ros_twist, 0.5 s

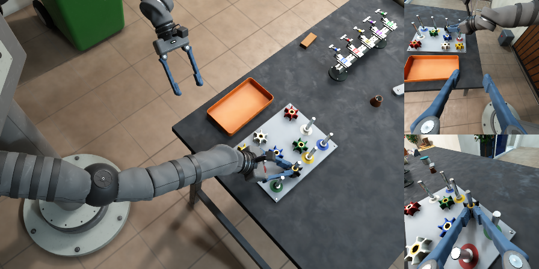R 883 -83 842, 86 13 -50, 15 -99 0, 8. L 564 136 948, 40 -65 -64, -85 -53 1, 60. Camera 589 -486 1846, 2 45 -89, 100 3 4

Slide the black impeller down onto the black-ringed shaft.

right_twist: {linear: {x: -0.011, y: -0.002, z: 0.098}, angular: {x: 0.00, y: 0.00, z: 0.00}}
right_gripper: {position: 0.009}
left_twist: {linear: {x: 0.000, y: 0.000, z: 0.000}, angular: {x: 0.00, y: 0.00, z: 0.00}}
left_gripper: {position: 0.060}
